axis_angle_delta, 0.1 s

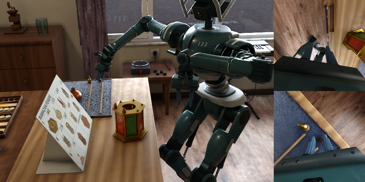R 324 -641 36, 19 -37 -91, -88 -47 1, 26. L 338 191 197, 0 0 -100, 60 -80 0, 40. Base. Camera 1232 1194 880, -49 -76 -42, -83 56 -3

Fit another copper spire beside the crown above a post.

right position: 0.1 0.0 -0.8; rotation: -0.05 -0.93 0.37 0.1
left position: 0.0 0.0 0.0
base: 0.0 0.0 0.0
